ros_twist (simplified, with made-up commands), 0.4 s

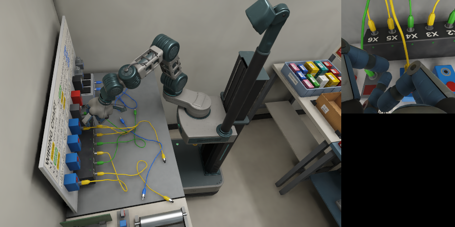R 615 152 1026, 42 0 -91, 65 70 30, 43, tips 0 -31 128, -24 0 98, 0 31 157, -30 0 158. Base. Camera 415 835 1916, -15 -62 -77, -99 12 10

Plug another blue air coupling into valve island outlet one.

twist: {linear: {x: -0.091, y: -0.139, z: -0.003}, angular: {x: 0.04, y: 0.09, z: -0.65}}
gripper: {position: 0.043}
thumb: {thumb_x: 0.000, thumb_y: 0.000, thumb_z: 0.000}
index: {index_x: 0.000, index_y: 0.000, index_z: 0.000}
middle: {middle_x: 0.000, middle_y: 0.000, middle_z: 0.000}
ring: {ring_x: 0.000, ring_y: 0.000, ring_z: 0.000}
cmd_vel: {linear: {x: 0.000, y: 0.000}, angular: {z: 0.000}}
